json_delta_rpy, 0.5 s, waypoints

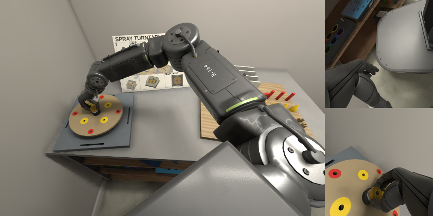R 585 32 920, 0 -3 -100, 56 83 -2, 22, tips 12 22 104, 20 56 106, 5 56 105, -8 34 49, -18 34 44. L 110 258 432, -30 35 -89, -57 68 46, 81, tips 13 10 103, 18 -89 104, 3 -90 105, -11 -90 102, -24 -88 86. Base. Head -32 52. Camera 116 -40 1375, 52 -33 -79, -53 -85 0

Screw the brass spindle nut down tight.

{"right": {"position": {"x": -1.1, "y": 0.2, "z": 0.9}, "rotation": {"roll": 1.2, "pitch": -0.2, "yaw": -61.8}, "grip": 0.08, "thumb": {"thumb_x": 2.7, "thumb_y": 13.3, "thumb_z": -3.5}, "index": {"index_x": -1.8, "index_y": -10.8, "index_z": -3.0}, "middle": {"middle_x": 0.0, "middle_y": -4.5, "middle_z": -1.8}, "ring": {"ring_x": -0.5, "ring_y": 1.4, "ring_z": -2.1}, "little": {"little_x": -0.1, "little_y": 1.4, "little_z": -1.6}}, "left": {"position": {"x": 0.2, "y": 0.3, "z": -0.1}}, "base": {"forward": 0.0, "left": -0.1, "turn_left": 0.0}}
